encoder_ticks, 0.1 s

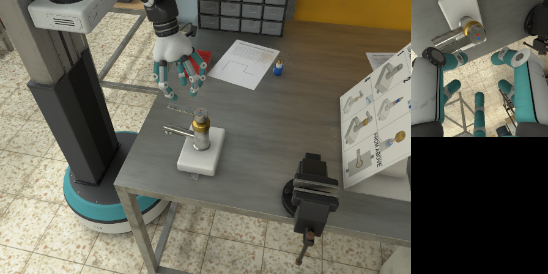R joints 33 23 107 -3 32 41, 550 -325 291, 24 -19 -95, 28 -92 26, 67, tips 0 -42 147, 40 -13 146, 24 34 146, -24 34 146, -40 -13 146. Torso joints 869. Base. Camera 787 -995 878, -17 65 -74, 97 24 -2
2424,2315,3265,2016,2408,2513,67,0,-42,147,40,-13,146,24,34,146,-24,34,146,-40,-13,146,869,0,0,2048

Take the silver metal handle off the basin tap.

2412,2347,3225,2032,2447,2412,68,0,-42,146,40,-13,146,24,34,146,-24,34,146,-40,-13,146,869,0,0,2048
